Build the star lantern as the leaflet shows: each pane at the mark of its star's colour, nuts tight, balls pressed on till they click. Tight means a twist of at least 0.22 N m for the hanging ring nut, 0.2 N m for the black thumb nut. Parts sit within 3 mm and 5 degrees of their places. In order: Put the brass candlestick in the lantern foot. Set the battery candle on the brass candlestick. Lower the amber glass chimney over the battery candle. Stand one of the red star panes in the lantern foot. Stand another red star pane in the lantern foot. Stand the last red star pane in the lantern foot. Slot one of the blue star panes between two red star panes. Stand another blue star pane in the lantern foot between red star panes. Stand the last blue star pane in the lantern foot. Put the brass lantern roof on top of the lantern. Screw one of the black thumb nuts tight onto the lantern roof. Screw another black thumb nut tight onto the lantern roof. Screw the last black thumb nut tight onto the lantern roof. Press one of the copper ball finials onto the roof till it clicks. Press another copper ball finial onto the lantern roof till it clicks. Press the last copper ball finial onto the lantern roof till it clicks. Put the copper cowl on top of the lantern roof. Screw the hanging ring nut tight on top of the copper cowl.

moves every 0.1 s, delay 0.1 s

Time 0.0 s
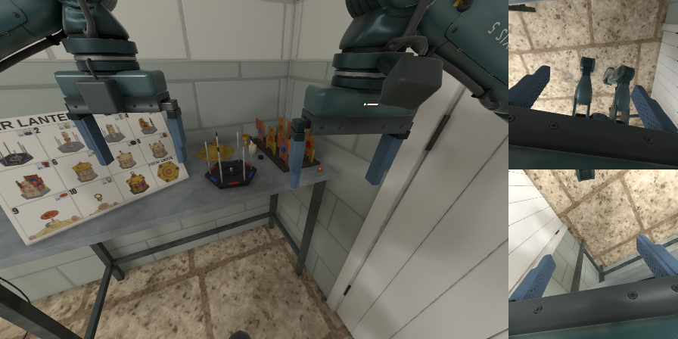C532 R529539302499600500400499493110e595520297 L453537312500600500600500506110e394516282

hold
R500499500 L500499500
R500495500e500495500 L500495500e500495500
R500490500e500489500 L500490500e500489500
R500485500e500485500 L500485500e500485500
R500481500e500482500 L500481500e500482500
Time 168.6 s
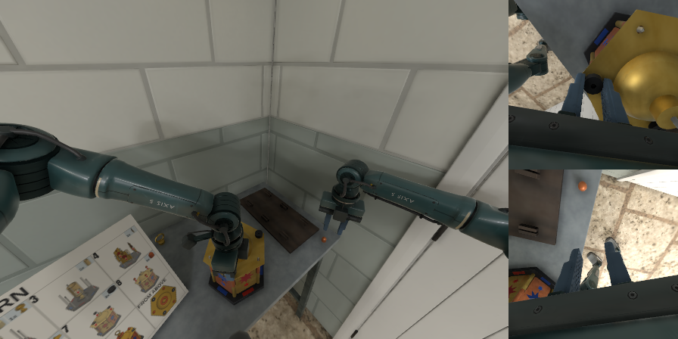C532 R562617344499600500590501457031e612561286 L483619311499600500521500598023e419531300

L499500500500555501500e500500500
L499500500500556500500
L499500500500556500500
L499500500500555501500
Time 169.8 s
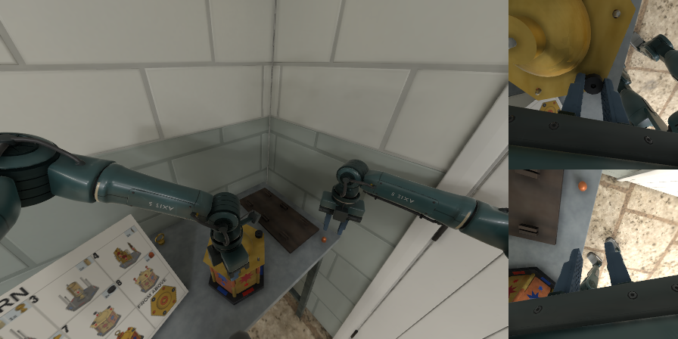C532 R562617344499600500590501457031e612561286 L483620311499600500546500411025e417533300

L500500500500445500500e502496500
L500500500500441500500
L500499500500441500500
L500500500500441500500
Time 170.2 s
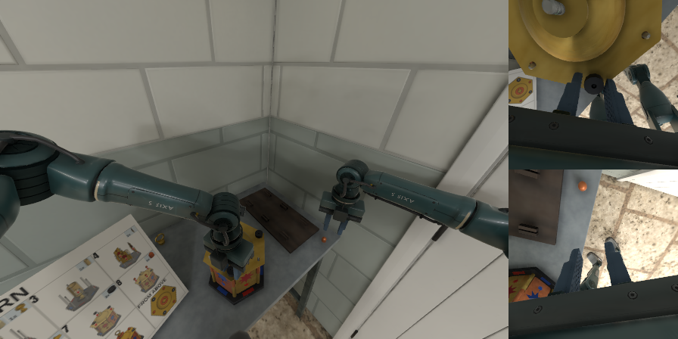C532 R562617344499600500590501457031e612561286 L483619311499600500591501460030e417533300

L500500500500440500500e502496500
L500500500501440500500
L500500500501440500500
L500500500500441500500
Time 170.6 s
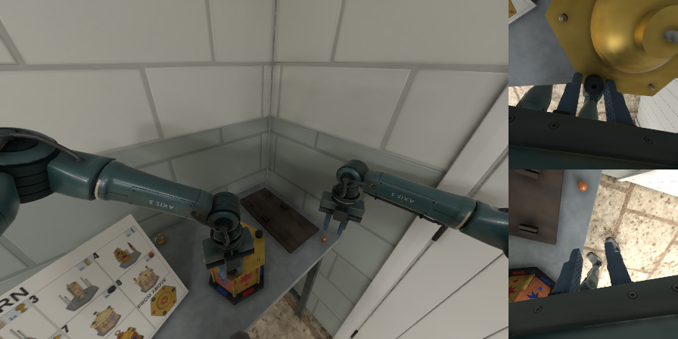C532 R562617344499600500590501457031e612561286 L483619311499600500589501546030e418531300

L500500500500441500500e502496500
L500500500500440500500
L501500500501440500500
L500500500501441500500e502496500
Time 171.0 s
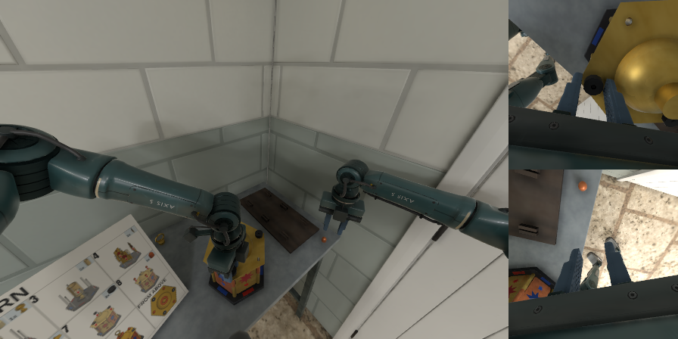C532 R562617344499600500590501457031e612561286 L483619311499600500520501598030e419531300

L500500500500440500500
L500500500500441500500
L500500500501440500500e504496500
L500500500501441500500
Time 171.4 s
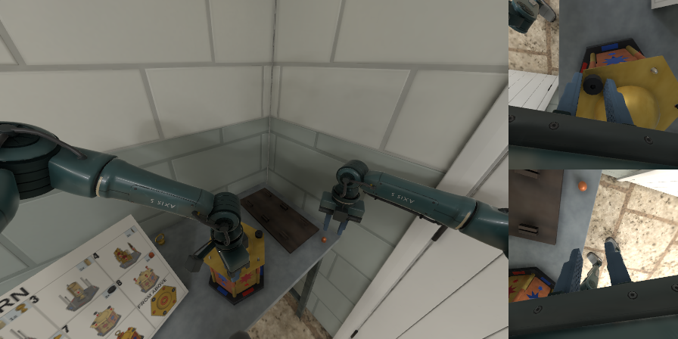C532 R562618344499600500590501457031e612561286 L483620311499600499436500577030e419530300

L500500500501440500500e502493499
L500500500500441500500
L500500500500441500500
L500500500501441500500
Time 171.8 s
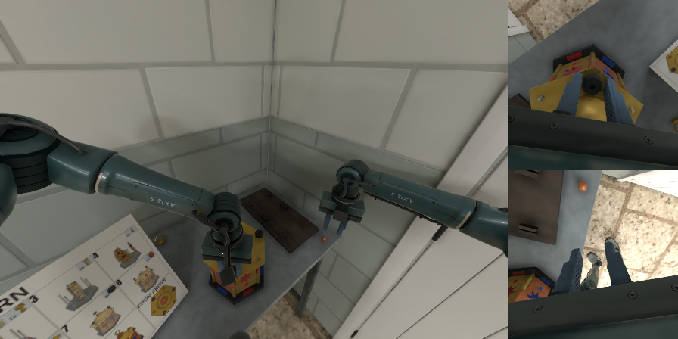C532 R562617344499600500590501457031e612561286 L483619311499600500400499499030e421527300

L500500500501440500500e504494500
L500500500500440500500
L500500500500441500500e505492499
L500500500500445500500
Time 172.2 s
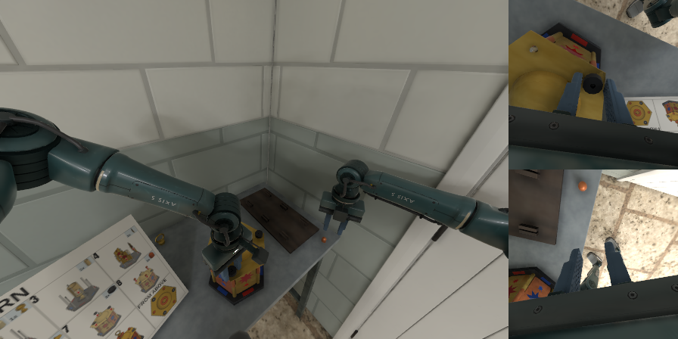C532 R562617344499600500590501457031e612561286 L483620311499600500438499421030e422526300

L500499500500465500500
L500500500500487500500
hold
hold
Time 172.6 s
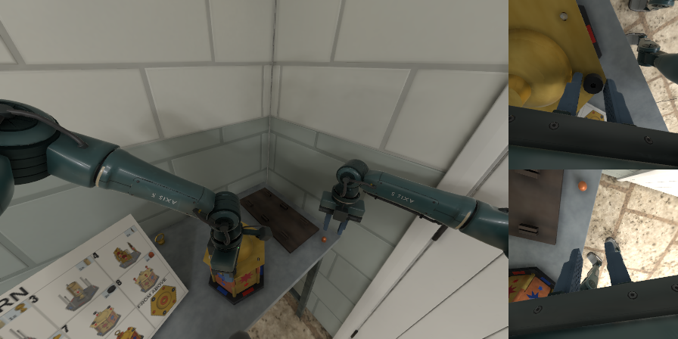C532 R562617344499600500590501457031e612561286 L483619311499600500487499401030e423523300

L500500500500525500488
L500500500500550500500
L500500500500559500500
L500500500500559500500
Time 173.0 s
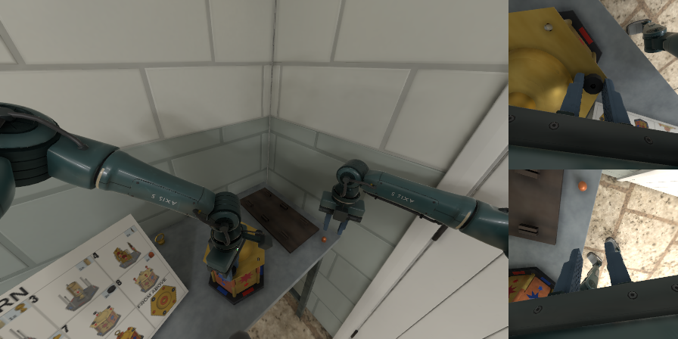C532 R562617344499600500590501457031e612561286 L483619311499600500453499412024e422524300

L500500499499560500500e496502500
L500500499499560500492
L499500499500559500500
L499500500500559500500
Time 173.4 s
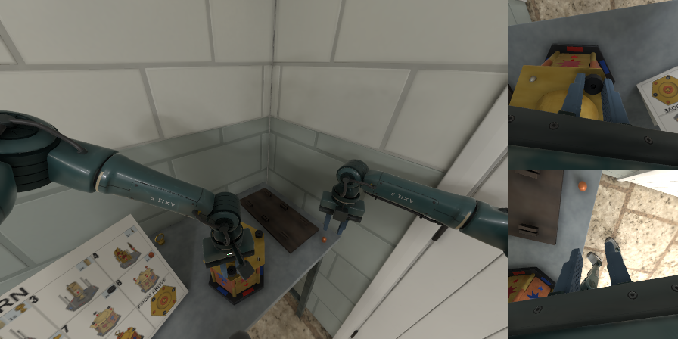C532 R562617344499600500590501457031e612561286 L483619311499600500402499482023e421527300

L499500500500560501500
L499500500500560500500e499502500
L499500500499560500500
L499500500500560501500
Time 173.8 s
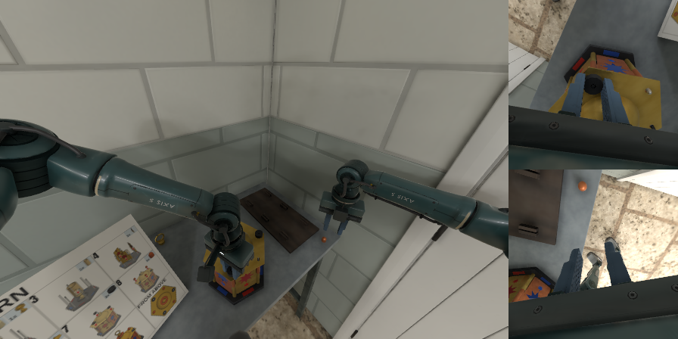C532 R562617344499600500590501457031e612561286 L483620311499600500424499565023e419529300

L499500500500560501500
L499500500499559500500
L499500500499559500500e499501500
L499500500500560501500
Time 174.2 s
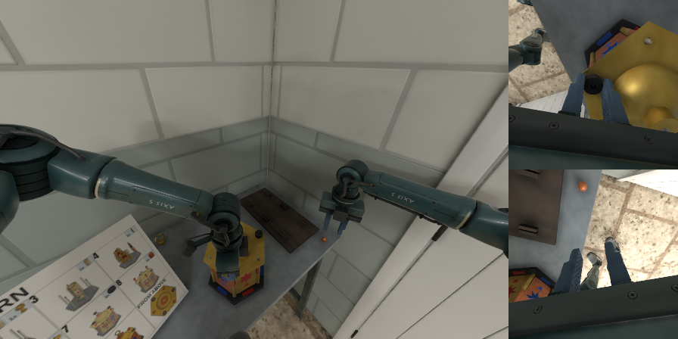C532 R562617344499600500590501457031e612561286 L483620311499600500502500600023e418531300

L499500500500560501500
L499500500499560501500
L499500500499560500500
L499500500499560500500e500501500
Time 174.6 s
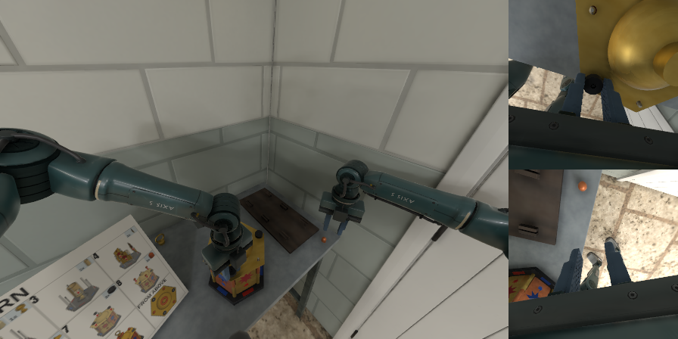C532 R562618344499600500590501457031e612561286 L483620311499600500579501561023e418532300

L499500500500559501500
L499500500500560501500
L499500500500559500500
L499500500500559500500
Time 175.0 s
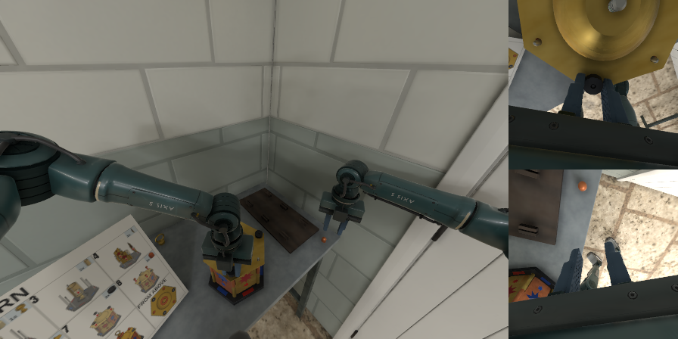C532 R562618344499600500590501457031e612561286 L483620311499600500597501476023e417533300

L499500500500560501500e501499500
L499500500500551501514
L499500500500510501507
L500500500500466500500
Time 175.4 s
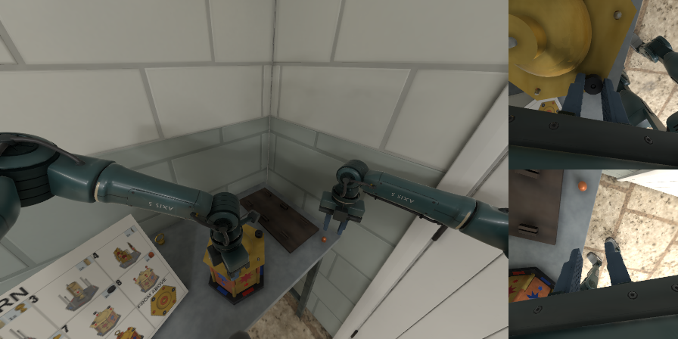C532 R562617344499600500590501457031e612561286 L483619311499600500547500412025e417533300

L501500500500445500500e502495500
L501500500500441500500
L500499500500440500500
L499500500500440500500
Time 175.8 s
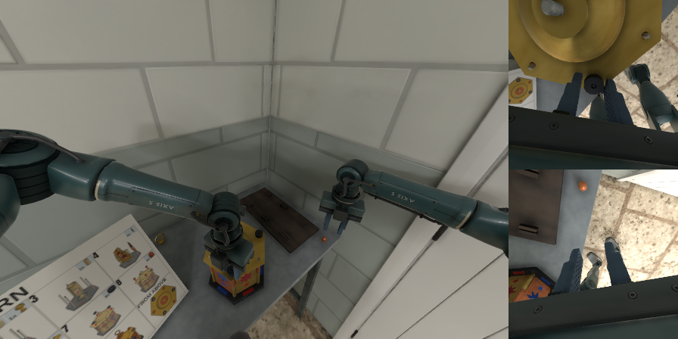C532 R562617344499600500590501457031e612561286 L483619311499600500591501459030e418532300

L500500500501440500500
L500500500501440500500e502495500
L500500500500441500500
L500500500500441500500
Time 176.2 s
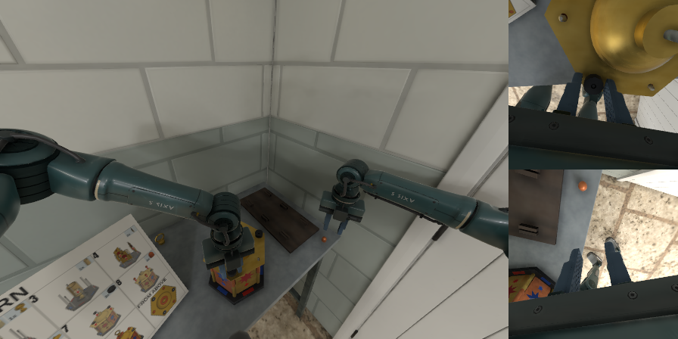C532 R562617344499600500590501457031e612561286 L483619311499600500589501546030e418532300

L500500500500441500500
L500500500501441500500e502496500
L500500500501441500500
L501500500500441500500
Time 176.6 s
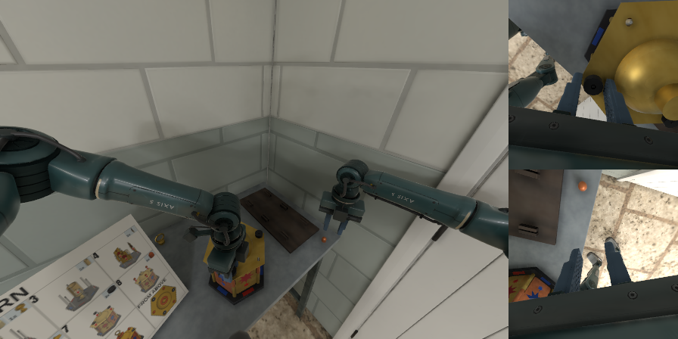C532 R562617344499600500590501457031e612561286 L483620311499600500520500598030e419531300

L500500500500440500500e502496500
L500500500501440500500
L500500499501440500500
L500500500501440500500e501494499
